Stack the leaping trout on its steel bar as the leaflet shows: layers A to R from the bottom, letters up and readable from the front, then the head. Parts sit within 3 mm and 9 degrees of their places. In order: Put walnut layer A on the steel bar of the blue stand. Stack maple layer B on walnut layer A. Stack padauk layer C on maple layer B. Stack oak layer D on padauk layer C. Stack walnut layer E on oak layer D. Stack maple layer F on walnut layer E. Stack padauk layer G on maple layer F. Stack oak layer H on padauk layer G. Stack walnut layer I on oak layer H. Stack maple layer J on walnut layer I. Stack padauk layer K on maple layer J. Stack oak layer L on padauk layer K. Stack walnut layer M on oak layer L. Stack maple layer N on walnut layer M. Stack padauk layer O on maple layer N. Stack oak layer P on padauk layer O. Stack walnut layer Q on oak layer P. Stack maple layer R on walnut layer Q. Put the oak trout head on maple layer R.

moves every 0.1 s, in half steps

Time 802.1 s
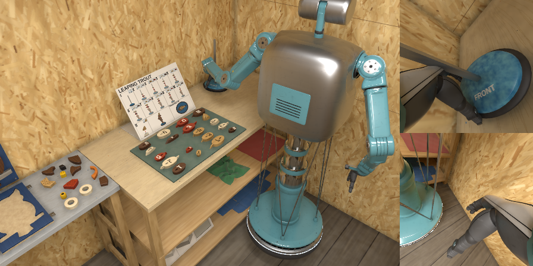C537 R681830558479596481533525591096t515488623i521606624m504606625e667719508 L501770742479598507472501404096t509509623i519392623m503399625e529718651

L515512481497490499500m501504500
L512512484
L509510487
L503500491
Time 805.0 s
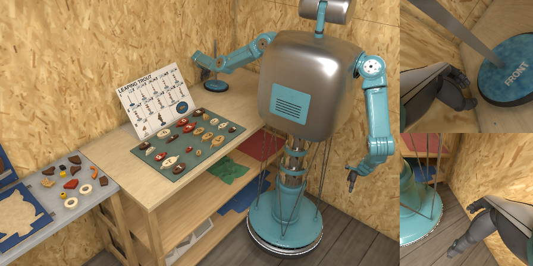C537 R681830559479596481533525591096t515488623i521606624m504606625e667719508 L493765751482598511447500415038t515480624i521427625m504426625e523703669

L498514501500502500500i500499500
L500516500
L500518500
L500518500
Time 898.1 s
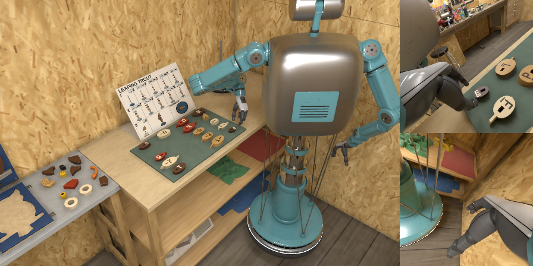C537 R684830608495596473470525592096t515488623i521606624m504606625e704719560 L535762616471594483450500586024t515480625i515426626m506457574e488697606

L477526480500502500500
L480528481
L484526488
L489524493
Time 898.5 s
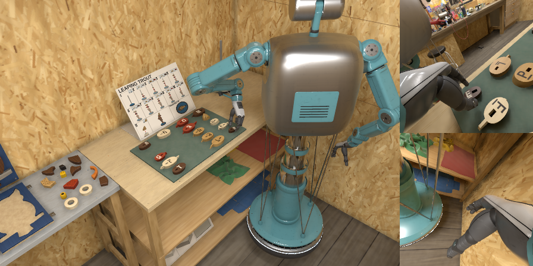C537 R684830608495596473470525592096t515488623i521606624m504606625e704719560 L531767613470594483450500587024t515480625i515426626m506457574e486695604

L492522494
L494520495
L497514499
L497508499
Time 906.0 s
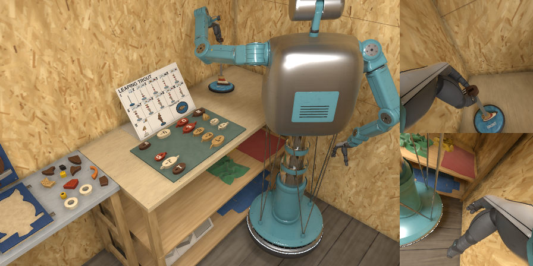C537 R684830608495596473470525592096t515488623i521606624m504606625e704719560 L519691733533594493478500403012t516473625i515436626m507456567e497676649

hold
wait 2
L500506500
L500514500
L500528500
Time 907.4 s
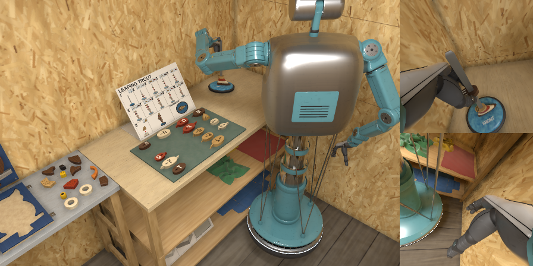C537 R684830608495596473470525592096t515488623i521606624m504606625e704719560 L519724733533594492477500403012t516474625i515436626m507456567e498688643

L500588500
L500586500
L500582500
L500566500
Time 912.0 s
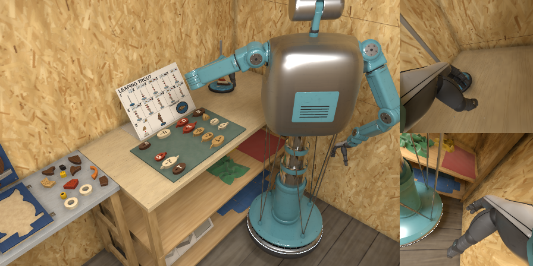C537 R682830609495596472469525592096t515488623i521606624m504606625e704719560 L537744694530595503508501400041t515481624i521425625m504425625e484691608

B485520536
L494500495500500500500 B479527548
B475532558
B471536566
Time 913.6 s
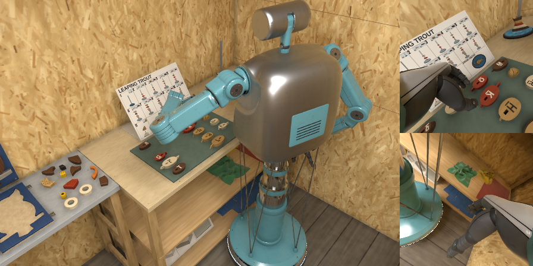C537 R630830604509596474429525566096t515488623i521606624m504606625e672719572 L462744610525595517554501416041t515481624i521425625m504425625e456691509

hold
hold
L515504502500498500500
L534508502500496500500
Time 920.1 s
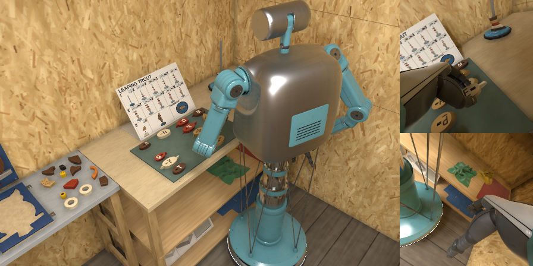C537 R630830604509596474429525566096t515488623i521606624m504606625e672719572 L517756620519597518569500427027t515474625i521432626m504433625e493730530

L476478505500502500500
L453458510500506500500
L435442514500510500500
L422430518500512500500
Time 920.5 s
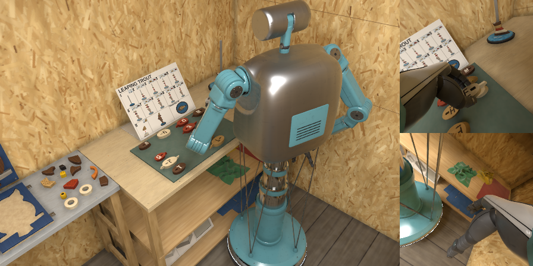C537 R630830604509596474429525566096t515488623i521606624m504606625e672719572 L506746623520597517565500424027t515474625i521432626m504433625e486727532

L416424520500512500500
L416422520500512500500e430454524
L415422518500510500500
L419426517500510500500
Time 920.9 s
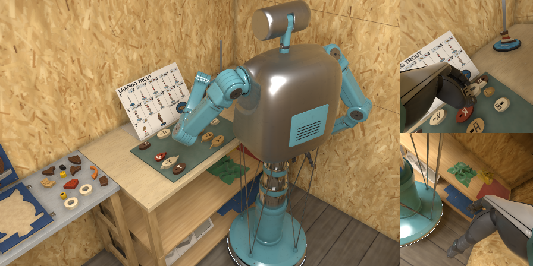C537 R630830604509596474429525566096t515488623i521606624m504606625e672719572 L488729627521597515559500419027t515474625i521432626m504433625e472718537

L428434516500510500500
L447450512500508500500
L467470508
L484486503
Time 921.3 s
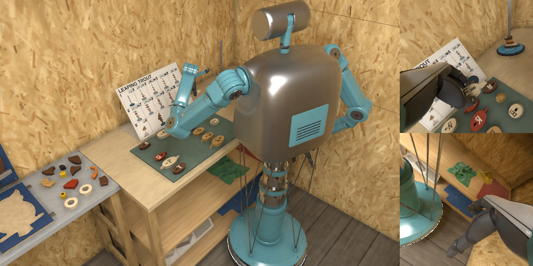C537 R630830604509596474429525566096t515488623i521606624m504606625e672719572 L478720629522597514555500416027t515474625i521432626m504433625e465711540

hold
L500500500
hold
B500499499
B503496492
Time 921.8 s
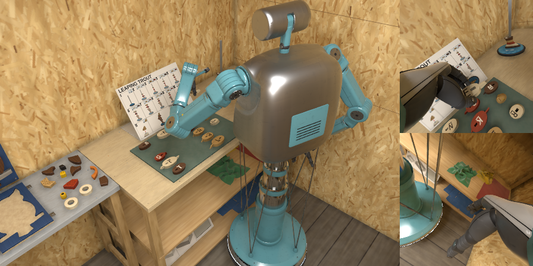C537 R631829604509596474430525567096t515488623i521606624m504606625e672719572 L478720630522597514554500416027t515474625i521432626m504433625e465711541

B507491479
B511484464
B514478452
B517473442
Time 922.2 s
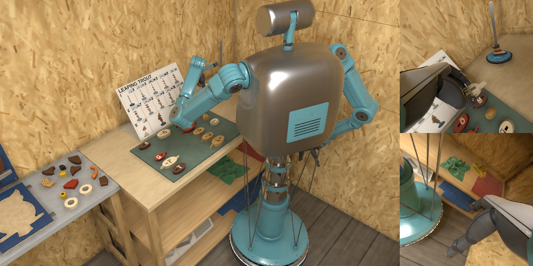C537 R639829605506596473436525573096t515488623i521606624m504606625e677719569 L490720646523597512546500411027t515474625i521432626m504433625e469711559

B519469434
B520467430
B520467430
B519469432
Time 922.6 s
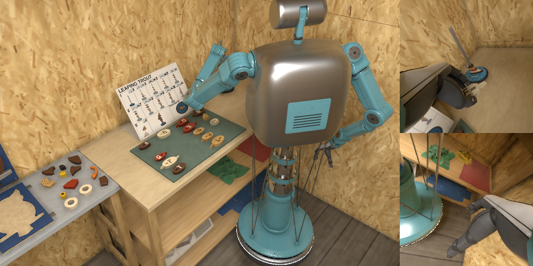C537 R662830605500596472456525586096t515488623i521606624m504606625e688719561 L526720679525597506524500403027t515474625i521432626m504433625e482711595

B517472438
B515476447
B512481459
B508487472
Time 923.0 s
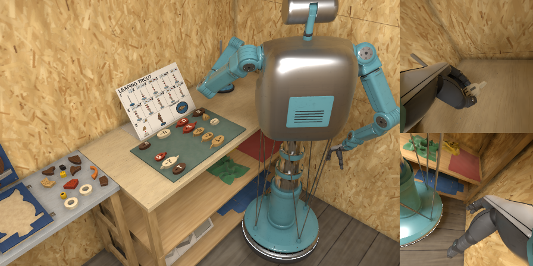C537 R675830601495596472469525592096t515488623i521606624m504606625e696719553 L553720696526597502509500400027t515474625i521432626m504433625e498711622

B504494487
hold
hold
hold
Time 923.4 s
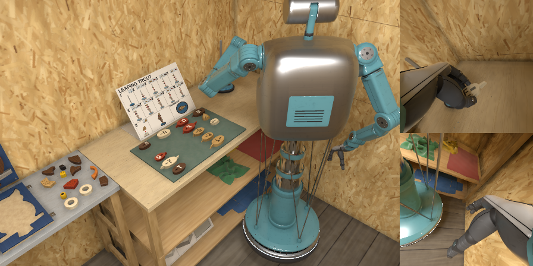C537 R676829601495596473470525592096t515488623i521606624m504606625e697719552 L555720696526597502508500400027t515474625i521432626m504433625e501711625

hold
L492488509500502500500
L479474519500504500500
L463454537500508500500
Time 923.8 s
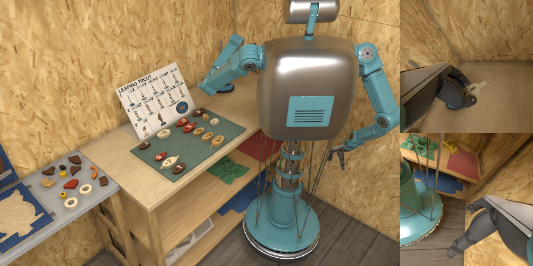C537 R676830601495596473470525592096t515488623i521606624m504606625e697719552 L552716699526597501505500400027t515474625i521432626m504433625e500709626

L451436551500514500500
L439422559500516500500
L435418562500516500500
L434416564502516499500t500494499i499504499m500501500
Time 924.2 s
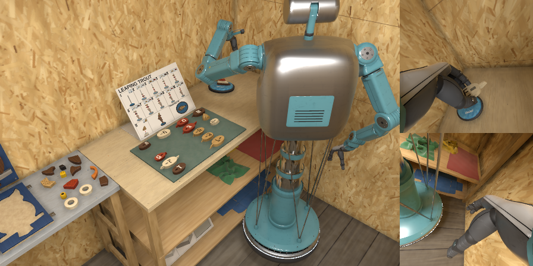C537 R676830601495596473470525592096t515488623i521606624m504606625e697719552 L539700712526597498494500400027t515474625i521432626m504433625e497698636

L434418564502514499500t500493499
L434428564500514500500i500505498
L435440562500514500500
L437464561502510499500
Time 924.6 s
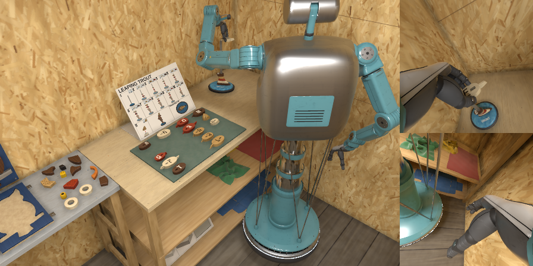C537 R676830601495596473470525592096t515488623i521606624m504606625e697719552 L525685725526596495483500401026t515474625i521432625m504433626e499684646

L437484561503508501500
L439498561501506502500
L444504555501504502500
L459506542503504501500
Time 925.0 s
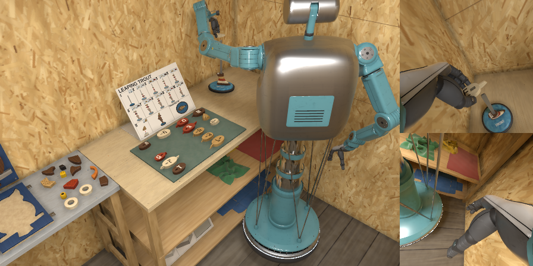C537 R676830601495596473470525592096t515488623i521606624m504606625e697719552 L513685737526596494478500402026t515474625i521432625m504433626e503672654

L472504525
L487504512501500502500
Lt501494498i499504499
Lt501495499
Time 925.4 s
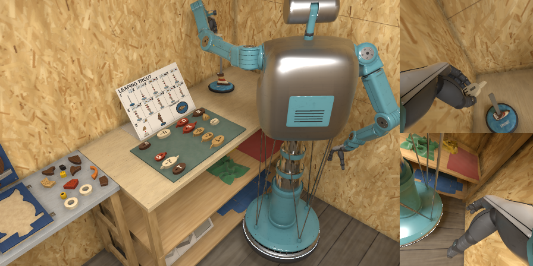C537 R676830601495596473470525592096t515488623i521606624m504606625e697719552 L511685740526596494477500403026t515474625i521432625m504433626e506667656

hold
hold
Lt501495499i500503499
hold
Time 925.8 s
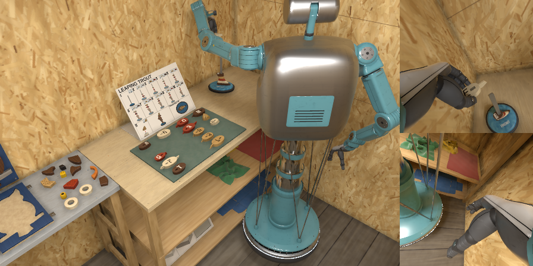C537 R676830601495596473470525592096t515488623i521606624m504606625e697719552 L511685740525597494477500403027t515474625i521432625m504433626e505667656

hold
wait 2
L497498499
hold
L497500499
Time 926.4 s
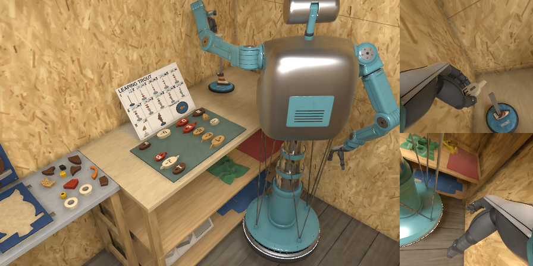C537 R676830601495596473470525592096t515488623i521606624m504606625e697719552 L511685740525597494477500403027t515474625i521432625m504433626e505667656

hold
hold
L506500494501502502500
L513500488501502504500
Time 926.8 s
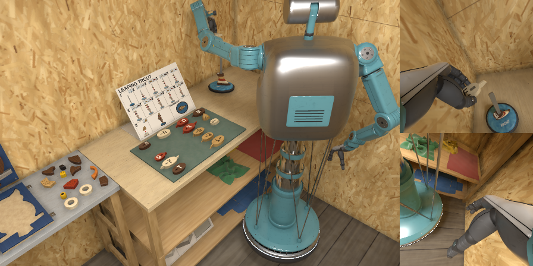C537 R676830601495596473470525592096t515488623i521606624m504606625e697719552 L511685739525597494477500403027t515474624i521432625m504433626e505668655

L519502481500504506500
L525506478500506506500
L525508480501506502500
L520506483500504500500t500495499i500504500
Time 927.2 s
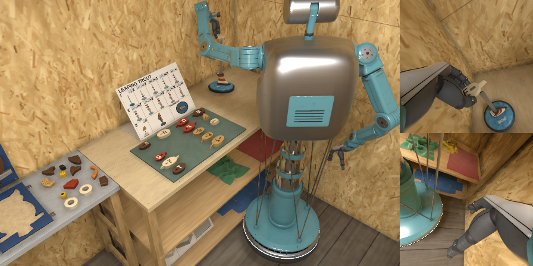C537 R676830601495596473470525592096t515488623i521606624m504606625e697719552 L515686735521598494474500404027t515474625i521432625m504433626e503674653

L513508488500504500500
L508510491
L503512497
L500512500
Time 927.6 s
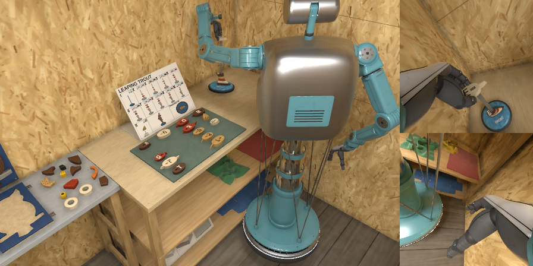C537 R676830601495596473470525592096t515488623i521606624m504606625e697719552 L517688733521598494472500404027t515474624i521432626m504433626e502677652

L500512500
L500512500
L500508500
L500504500
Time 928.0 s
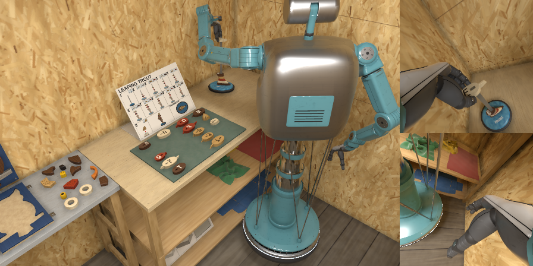C537 R676830601495596473470525592096t515488623i521606624m504606625e697719552 L517690733521598494472500404026t515474624i521432626m504433626e502678651

hold
hold
hold
L500506500
L500514500
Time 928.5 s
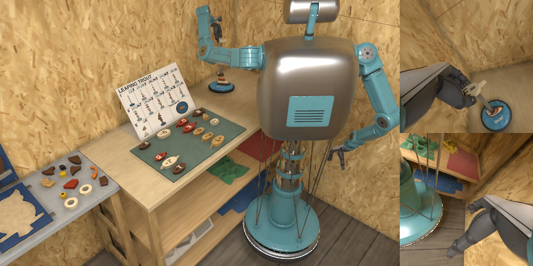C537 R676830601495596473470525592096t515488623i521606624m504606625e697719552 L517691733521598494472500404027t515474624i521432626m504433626e502678651

L500526500499500498500
L497538499499500496500
L497548499498500494500
L497556499498500494500
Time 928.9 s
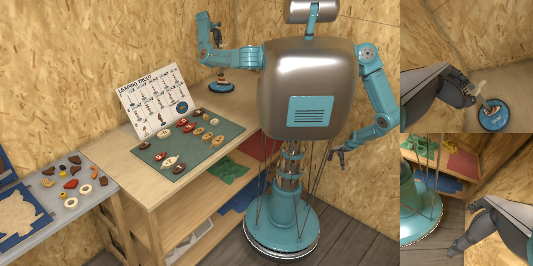C537 R676830601495596473470525592096t515488623i521606624m504606625e697719552 L517700733524597493472500404026t515474624i521432626m504433626e502682649

L500566500499500496500
L500574500m500502499
L500582500t500496499
L500588500
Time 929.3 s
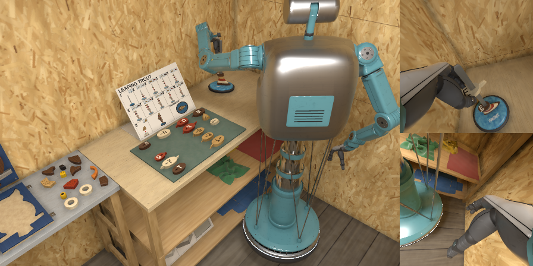C537 R676830601495596473470525592096t515488623i521606624m504606625e697719552 L517716733525596493472500404026t515474624i521432626m504433625e502689646

L499590498
L499590498t500495499
L500588500
L500582500t500494499i500505499
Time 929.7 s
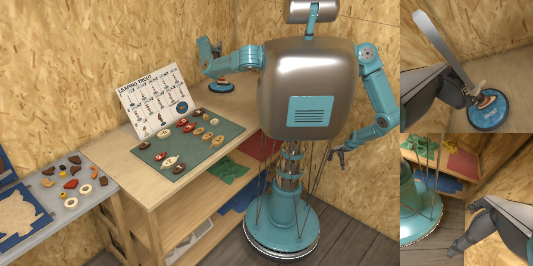C537 R676830601495596473470525592096t515488623i521606624m504606625e697719552 L517735733525596493472500404026t515474624i521432626m504433625e505696644

L500566500
L500548500
L500528500t500496500i500504499
L500516500
